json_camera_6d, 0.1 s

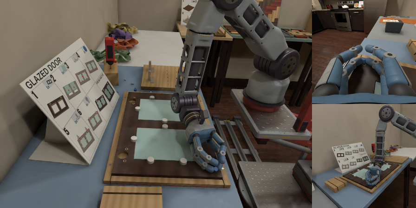R 173 171 660, 29 70 -65, -95 12 -29, 5, tips 18 -10 147, 18 11 147, -18 11 147, -18 -12 147. Base. Camera 1356, 5 -85 -53
{"arm": {"position": [0.173, 0.171, 0.660], "rotation": [0.126, -0.703, -0.700, -0.949, 0.121, -0.291], "gripper": 0.005, "thumb": [0.018, -0.010, 0.147], "index": [0.018, 0.011, 0.147], "middle": [-0.018, 0.011, 0.147], "ring": [-0.018, -0.012, 0.147]}, "base": [0.000, 0.000, 0.000]}

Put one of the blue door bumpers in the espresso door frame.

{"arm": {"position": [0.173, 0.172, 0.663], "rotation": [0.125, -0.703, -0.701, -0.949, 0.121, -0.291], "gripper": 0.005, "thumb": [0.018, -0.010, 0.147], "index": [0.018, 0.010, 0.147], "middle": [-0.018, -0.007, 0.139], "ring": [-0.018, 0.006, 0.138]}, "base": [0.000, 0.000, 0.000]}
